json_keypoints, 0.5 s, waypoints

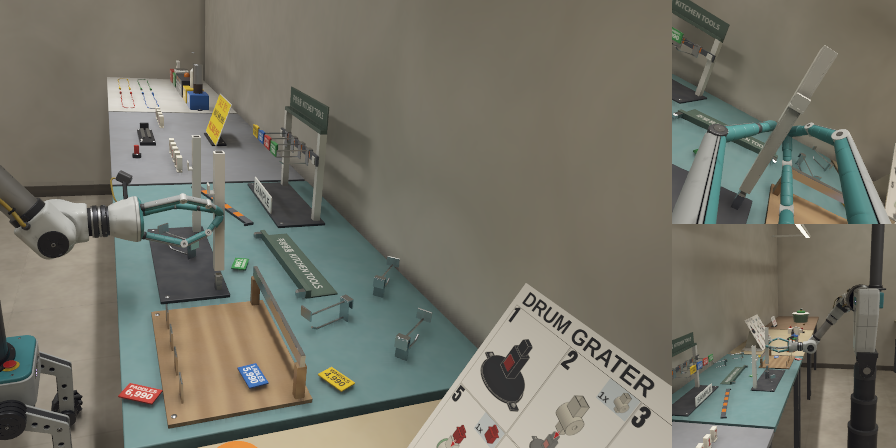R 575 -559 180, 100 1 1, 1 -100 -1, 12, tips 0 -19 199, 5 8 196, -4 8 196. Base. Camera 369 -1596 589, 38 85 -37, 92 -38 9
{"arm": {"points": [455.2, -560.1, 179.4, 575.0, -542.4, 180.2, 575.4, -574.6, 180.0], "thumb": [0.0, -18.7, 198.7], "index": [4.5, 8.3, 196.2], "middle": [-4.2, 8.3, 196.2]}, "base": [0.0, 0.0, 0.000]}

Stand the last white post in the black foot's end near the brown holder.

{"arm": {"points": [457.0, -560.3, 158.7, 576.9, -549.3, 158.3, 577.1, -569.3, 157.9], "thumb": [0.0, 5.4, 190.7], "index": [-9.4, -6.6, 188.2], "middle": [9.9, -7.6, 188.1]}, "base": [-0.3, 0.8, 0.000]}
